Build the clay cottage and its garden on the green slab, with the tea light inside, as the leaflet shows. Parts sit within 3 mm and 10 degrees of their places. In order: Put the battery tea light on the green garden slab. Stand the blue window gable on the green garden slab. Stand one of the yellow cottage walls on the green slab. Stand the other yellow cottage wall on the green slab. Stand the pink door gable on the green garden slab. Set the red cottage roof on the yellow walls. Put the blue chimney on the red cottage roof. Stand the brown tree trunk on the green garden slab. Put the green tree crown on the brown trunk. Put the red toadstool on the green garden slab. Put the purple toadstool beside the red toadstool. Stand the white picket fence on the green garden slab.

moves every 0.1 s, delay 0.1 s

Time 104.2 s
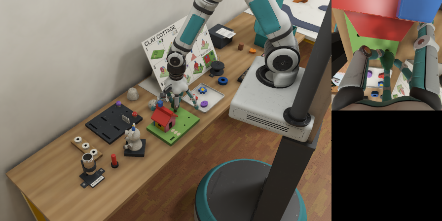C544 R512754521501600499494501600032t500477646i600467640m516520646r486520646l411471645e559601513

R501502501
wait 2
Rt500508496m496495497r503494497
R501499500t500503499m498498499r501498499
Rt500499500m500501500r500501500
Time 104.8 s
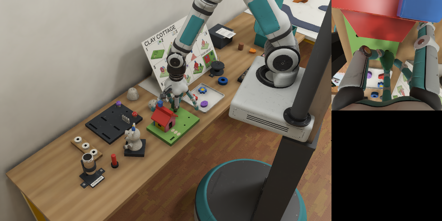C544 R512755521501600499494501600032t500477646i600467640m516520646r486520646l411471645e558602513

hold
Rt500499500m501501500r500501500
Rt500499500r499501500
Rt500496500i501500499m502502500r498503500l498499499
Rt500492500i505499496m504506500r495506500l491497495
Rt500492500i508498494l487496493
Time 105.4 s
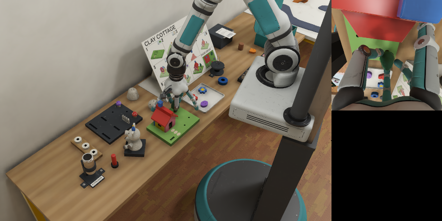C544 R512755521501600500494501600037t500474646i600467640m517522646r485522646l411471645e558602513

Rt500495500i510497492l483494490
R501498501i508497493l486495490
R500489501i506498495l489496492
R496479503t500501500i504499496m499499500r501498500l494498494
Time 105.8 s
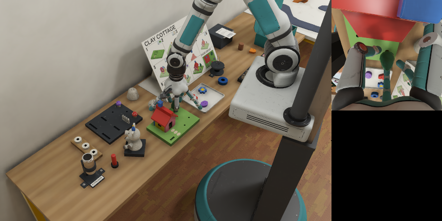C544 R512755521501600499494501600051t500466646i609465633m520527646r481527647l393465635e558602513

R484473507t500505500m497497500r503496500
R471471512
R461476514500499500500t500505500m497497500r503496500
R454484512501497500500t500503500m498496500r502497500
